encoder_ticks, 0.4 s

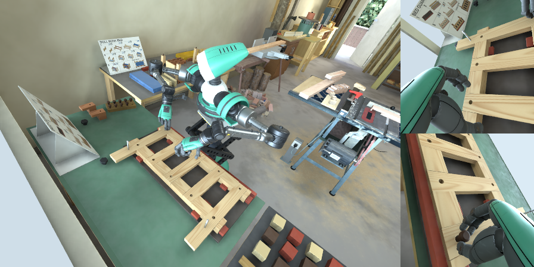R joints 106 42 -88 128 77 -59 29, 406 25 76, 0 -2 -100, 49 87 -1, 18, tips 15 30 124, 24 63 125, 7 63 125, -10 43 56, -22 41 51. L joints 56 100 -27 115 116 -65 -22, 454 348 169, 2 1 -100, -76 65 -1, 67, tips 15 -6 124, 24 -88 125, 6 -88 125, -10 -40 66, -22 -39 60. Torso joints 161. Base. Camera 830 851 849, -49 -58 -65, -84 52 16
3259,2527,1043,3499,2923,1375,2379,18,15,30,124,24,63,125,7,63,125,-10,43,56,-22,41,51,2688,3187,1736,3358,3366,1304,1801,67,15,-6,124,24,-88,125,6,-88,125,-10,-40,66,-22,-39,60,161,0,0,2048

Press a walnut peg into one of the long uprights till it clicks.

3266,2525,1053,3496,2938,1367,2376,30,15,24,124,24,70,125,7,70,125,-10,41,61,-22,40,56,2688,3188,1736,3358,3366,1304,1801,67,15,-6,124,24,-88,125,6,-88,125,-10,-40,66,-21,-39,60,161,0,0,2048
